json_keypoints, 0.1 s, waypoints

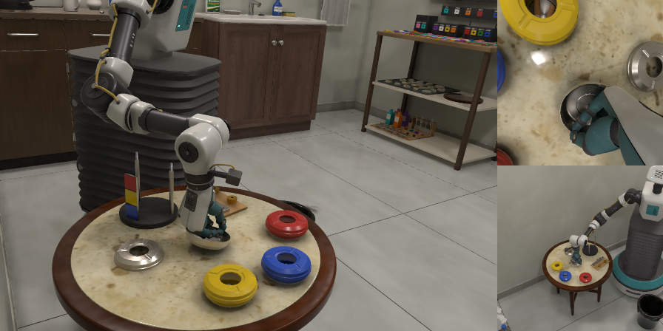R 464 -467 526, 25 65 -72, -30 -66 -69, 0, tips 15 36 124, 17 48 123, 7 43 67, -10 41 59, -21 41 54. Base. Camera 791 -1237 1030, -30 87 -38, 93 35 6
{"arm": {"points": [434.4, -545.0, 612.2, 467.3, -460.8, 532.7, 461.4, -473.9, 518.9], "thumb": [14.9, 36.4, 124.3], "index": [17.4, 47.7, 123.3], "middle": [6.6, 43.5, 66.9], "ring": [-9.6, 41.0, 59.4], "little": [-21.4, 41.0, 53.6]}, "base": [0.0, 0.0, 0.000]}

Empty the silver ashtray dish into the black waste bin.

{"arm": {"points": [434.4, -545.8, 615.2, 467.3, -461.2, 535.9, 461.0, -475.1, 521.3], "thumb": [15.0, 34.4, 123.8], "index": [15.4, 58.3, 125.4], "middle": [6.6, 44.0, 72.0], "ring": [-9.6, 41.0, 63.4], "little": [-20.9, 40.0, 57.2]}}
